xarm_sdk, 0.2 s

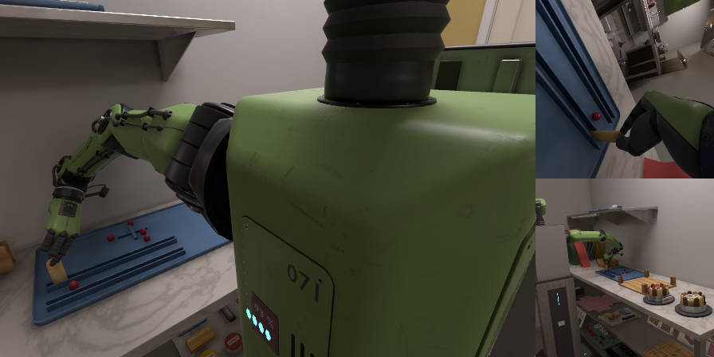R 288 -643 906, 57 -1 -82, 3 100 1, 0, tips 15 36 124, 16 56 125, 7 44 70, -10 40 61. Base. Camera 213 96 1323, -57 -72 -39, -78 63 -3
arm.set_servo_cartesian([288.2, -642.7, 905.7, 179.5, 34.7, 178.2])
arm.set_gripper_position(0)
arm.move_thumb(15.4, 35.8, 123.9)
arm.move_index(16.2, 56.4, 125.3)
arm.move_middle(6.7, 44.1, 69.6)
arm.move_ring(-10.1, 40.1, 60.7)
base.move(0.0, 0.0, 0.0)

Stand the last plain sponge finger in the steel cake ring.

arm.set_servo_cartesian([288.2, -643.0, 907.4, 179.4, 34.7, 178.2])
arm.move_thumb(16.1, 44.4, 121.7)
arm.move_index(17.6, 47.2, 122.2)
arm.move_middle(6.6, 44.1, 67.7)
arm.move_ring(-10.1, 41.1, 58.6)
